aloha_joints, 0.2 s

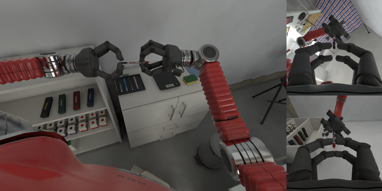R joints 47 -10 -35 72 106 -81 -65, 415 230 1224, -50 87 0, 1 0 100, 2, tips 18 -9 130, 18 9 131, -18 6 129, -18 -6 129. L joints 103 107 -121 133 4 33 -69, 364 258 1236, 50 -86 2, 60 36 72, 11, tips 18 14 131, 18 -13 131, -18 -11 130, -18 12 130. Torso joints 570. Camera 83 36 1490, 56 30 -77, 47 -88 0
[1.801, 1.863, -2.120, 2.316, 0.071, 0.584, -1.204, 0.09, 0.018, 0.014, 0.131, 0.018, -0.013, 0.131, -0.018, -0.011, 0.130, -0.018, 0.012, 0.130, 0.813, -0.169, -0.608, 1.255, 1.854, -1.409, -1.137, 0.02, 0.018, -0.009, 0.130, 0.018, 0.009, 0.131, -0.018, 0.006, 0.129, -0.018, -0.006, 0.129, 0.570]

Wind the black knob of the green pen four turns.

[1.661, 1.832, -1.985, 2.297, 0.151, 0.596, -0.786, 0.09, 0.018, 0.013, 0.131, 0.018, -0.014, 0.131, -0.018, -0.014, 0.131, -0.018, 0.014, 0.131, 0.814, -0.169, -0.608, 1.255, 1.854, -1.409, -1.136, 0.00, 0.018, -0.002, 0.126, 0.018, -0.004, 0.123, -0.018, -0.004, 0.123, -0.018, 0.004, 0.123, 0.570]
